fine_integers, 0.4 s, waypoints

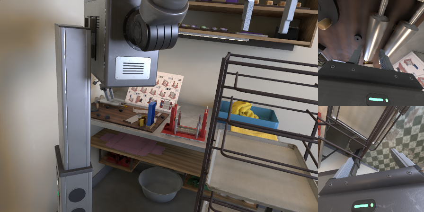R 300 -414 1450, 0 0 -100, 0 -100 0, 110. L 242 737 897, 24 -24 -94, 72 69 0, 49. Base. Camera -225 -862 1423, 46 83 -32, 89 -45 10
29966,-41420,145045,-31413,3,-3,11000,24203,73712,89744,11011,25872,-1890,4913,0,0,0

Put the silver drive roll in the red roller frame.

30028,-41379,145030,-31414,5,0,11000,24277,73664,86399,11182,25828,-1812,4913,1,6,-1
